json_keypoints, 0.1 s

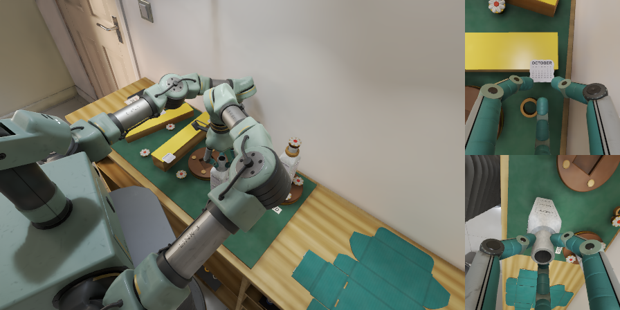R 444 107 247, 1 -2 -100, 100 2 1, 23, tips 0 -19 146, 16 11 146, -17 11 146. L 614 434 122, -21 46 -86, 62 75 25, 29, tips 0 23 147, 19 -12 146, -20 -11 147. Base. Camera 179 -366 898, 36 55 -75, 86 -50 4
{"right": {"points": [443.7, 108.8, 367.3, 423.0, 106.3, 247.2, 465.9, 107.0, 247.4], "thumb": [0.0, -18.7, 145.6], "index": [16.5, 10.8, 145.8], "middle": [-16.5, 11.1, 146.2]}, "left": {"points": [638.8, 379.0, 225.9, 629.3, 452.5, 128.3, 598.9, 415.6, 116.0], "thumb": [0.0, 22.7, 146.8], "index": [19.4, -11.5, 146.2], "middle": [-19.7, -11.4, 146.5]}, "base": [0.0, 0.0, 0.000]}

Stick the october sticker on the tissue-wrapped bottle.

{"right": {"points": [446.2, 100.9, 369.0, 432.0, 100.2, 249.1, 459.9, 100.7, 249.0], "thumb": [2.0, -0.3, 136.1], "index": [-8.5, -3.3, 129.7], "middle": [7.6, -3.0, 131.0]}, "left": {"points": [637.4, 381.7, 223.9, 627.9, 455.1, 126.4, 597.6, 418.4, 114.1], "thumb": [0.0, 23.5, 146.7], "index": [20.1, -12.1, 146.2], "middle": [-19.5, -11.4, 146.6]}, "base": [0.0, -0.1, 0.000]}
